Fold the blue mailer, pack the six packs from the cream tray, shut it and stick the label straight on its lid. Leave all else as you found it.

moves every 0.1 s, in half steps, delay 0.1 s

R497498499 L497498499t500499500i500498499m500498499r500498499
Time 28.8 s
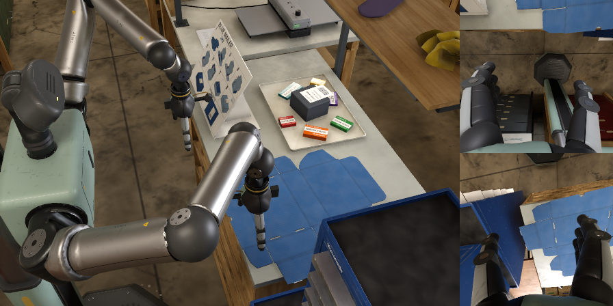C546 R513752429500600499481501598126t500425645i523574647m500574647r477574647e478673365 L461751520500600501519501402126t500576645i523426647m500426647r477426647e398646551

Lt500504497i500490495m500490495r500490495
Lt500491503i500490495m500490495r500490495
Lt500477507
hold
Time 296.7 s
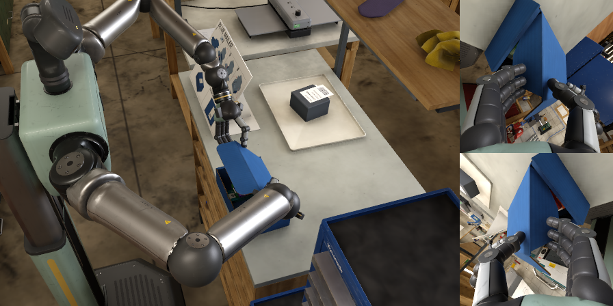C546 R521765459486573567458557429037t500472645i523525647m500527647r477525646e479684359 L502764515528573438575443467035t500528645i523474647m500475646r477474647e426678602

R470534490511500465500 L469532491510498466500m500500501e475544520
R471536492511500465500 L472534493510500466500e475550520
R475538494511500465500m500497499 L478536495510500466500e479556515
R481532495509500473500 L482530497508498471500
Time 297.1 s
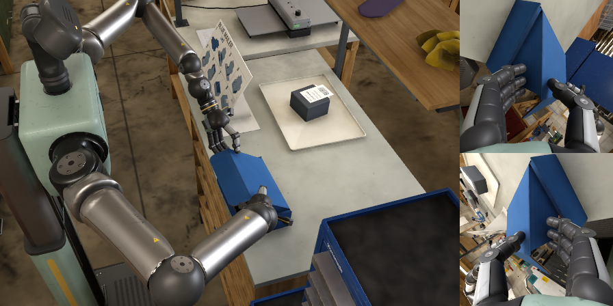C546 R516771457503569572474571434037t500472645i523525647m500526647r477526647e470690350 L497770514545569443560429462036t500528645i523474647m500474647r477474647e421685606

R489518497505502485500 L489516497
Rt500503499
R498500501500500500500
Lm500500499
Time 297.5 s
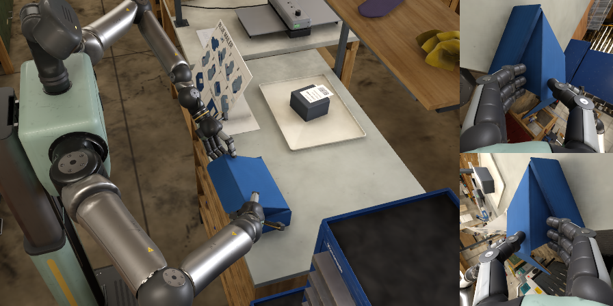C546 R514776456513565575483576437036t500472645i523525647m500526646r477526647e466693347 L495775513554565446551424459036t500528645i523474647m500474647r477474647e419691607

R510486494497498514500t500500499i500503500m500501500r500504500 L503486512497502511500
R536458478487498541500t500495500i500507500m500505500r500508500 L515460536489502535500
R554430462483504557500t500490500i500510500m500510501r500512500e548446543 L528442560484500554500
R558418453483516557500t500486500i500511500m500512501r500512500e537448534 L540444576484498559500
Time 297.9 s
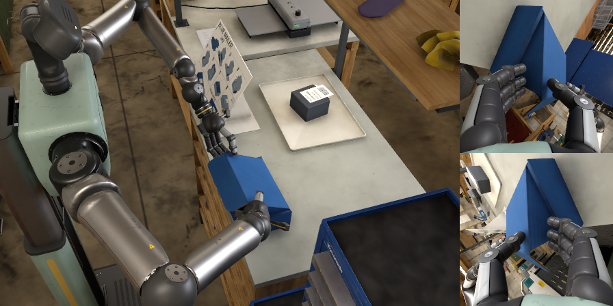C546 R517772454503569573474571434038t500472645i523528647m500527646r477530647e469690349 L497771516546568443559429462036t500528645i523474647m500475646r477474647e418687607

R543412452488532545500t500488500i500510500m500511500e506460510 L557460573492494552500
R518400461493552530500e466482472 L580478554502488541500
R503392470493566519500e445490452 L594496527509494523500
R494396475493570516500e447492460 L589514504512512500500
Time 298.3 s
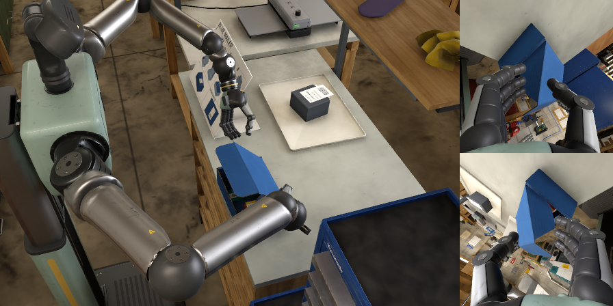C546 R527753445495574568437551441063t500459645i523539647m500539647r477541647e469682350 L509763531522577440583453470036t500528645i523474647m500474646r477474647e426678602

R488416503488560515500e483478492 L576530491512528481500
R476448552473540514500 L568542481511542468500
R464480595462522514500 L563546476509550461500
R456500616457512515500 L563550476510552459500
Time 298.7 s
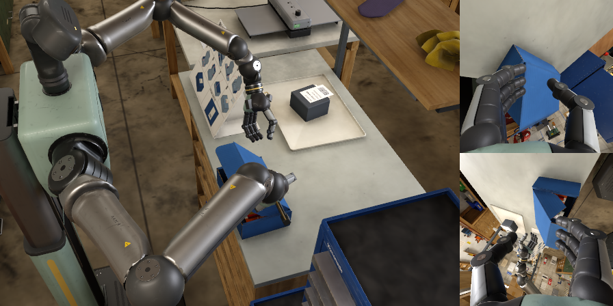C546 R525736445515581557413538469066t500457645i523541647m500541647r477541647e466677347 L527768529518580443571449452036t500528645i523474647m500474646r477474647e443679588

R453508618457508517500 L557546470509548461500
R451508615458508516500 L547542457505540466500
R450506610460508515500 L538538446502530473500
R449506609460506515500 L525540430496516482500
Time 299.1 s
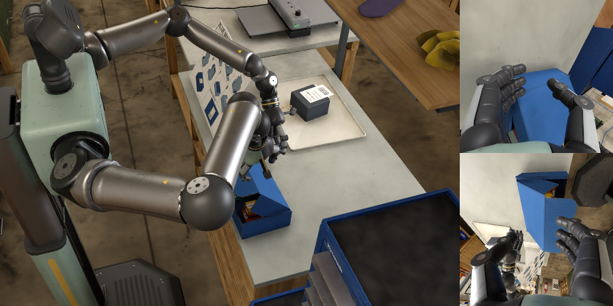C546 R516738469509596527407518467066t500457645i523541647m500541647r477541647e486660379 L540779523519579441534439429036t500528645i523474647m500474646r477474647e454686575

R454508605462506514500 L517540417489504490500
R470506573473504510500e504482643 L509538415487500494500
R486502530e497490563 L502534419488498496500
L489520441493498497500
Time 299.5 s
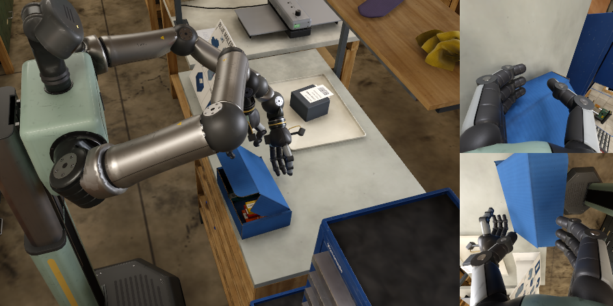C546 R507739490500600500405500469066t500457645i523541647m500541647r477541647e492653418 L545788506520573435522432430036t500528645i523474647m500474646r477474647e459698565

L477506463
L482498485
L490500499
hold
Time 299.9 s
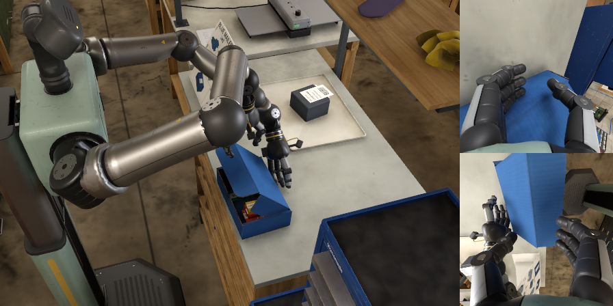C546 R507739489500600500405500469066t500457645i523541647m500541647r477541647e491652419 L543791497522571433522430432036t500528645i523474647m500474646r477474647e459700564

hold
L497498499
R496498498
L496496498
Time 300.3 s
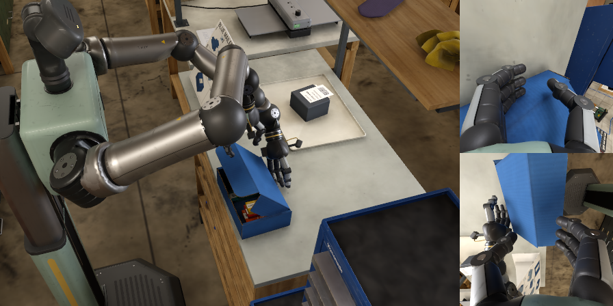C546 R507739490500600500405500469066t500457645i523541647m500541647r477541647e491652419 L543791498522571433522429433036t500528645i523474647m500474646r477474647e459700564

R495498496 L496496498
hold
hold
R494516499e500502504
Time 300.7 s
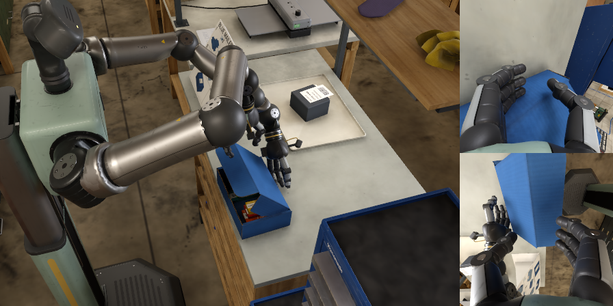C546 R506739489500600500405500469066t500457645i523541647m500541647r477541647e491652418 L543791497522571433522429433036t500528645i523474647m500474646r477474647e459700565

R492536498e504510507
R491544496
R491544496
R491542496
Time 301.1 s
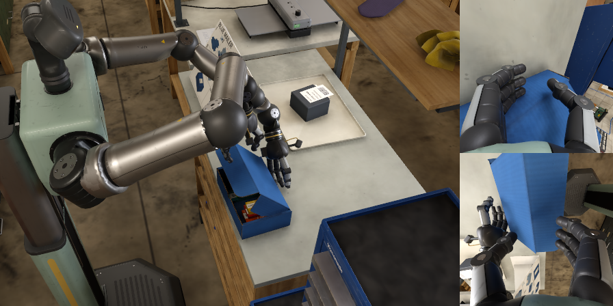C546 R505746489500600500405500469066t500457645i523541647m500541647r477541647e492654419 L543791497522571433522429433036t500528645i523474647m500474646r477474647e459700564

R491542496
R491542496
R492544498501500497500
R494542499501500494500
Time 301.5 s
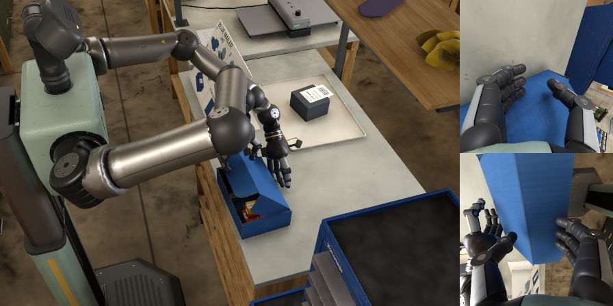C546 R504755488500600500405500469066t500457645i523541647m500541647r477541647e495660419 L543791497522571433522429432036t500528645i523474647m500474646r477474647e459700565

R497542499503500489500
R503544501506500480500r500499500
R508542502509500476500
R514540503507500481500
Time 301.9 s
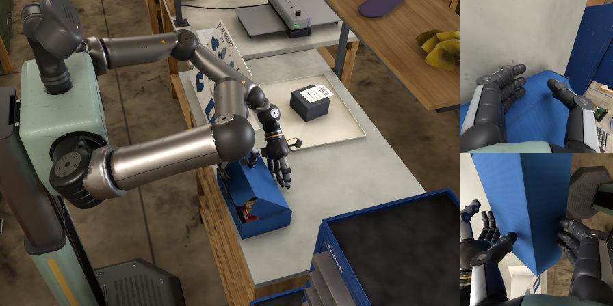C546 R504765489508600502405508469067t500457645i523542647m500542646r477542647e496665419 L543791497522571433522429432036t500528645i523474647m500474646r477474647e459700564

R517540504503500489500i500498499
R508540502503500486500e505518511
R496540500507500481500m500498500 L497498499
R482538494507500481500i500498500r500497499
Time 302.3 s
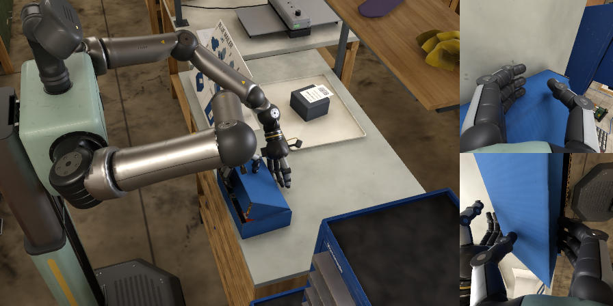C546 R507774489519598506407520469067t500457645i523542646m500542646r477542647e497669420 L543791497522571433521429433036t500528645i523474647m500474646r477474647e459700564

R477534493505502485500
R482524494502502492500
R492510498501500497500t500505500r500499500
Rt500510500r500498500
